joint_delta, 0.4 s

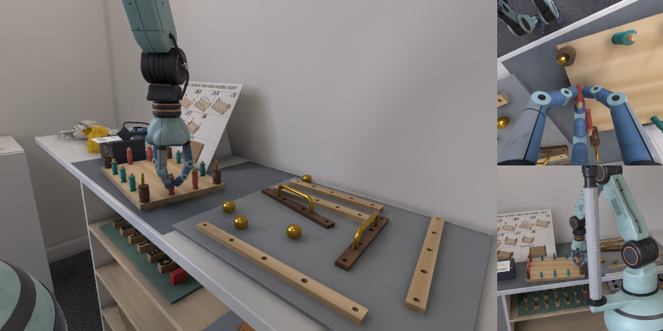R joints -28 24 121 -7 28 -5, 349 192 51, 0 0 -100, 78 63 0, 9, tips 0 -13 146, 11 5 146, -11 6 146. Torso joints 280. Base. Camera 33 -362 284, 69 66 -30, 70 -71 3

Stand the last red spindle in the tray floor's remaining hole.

R500501500500500500510t500494500i506504500m494503500 B500500500
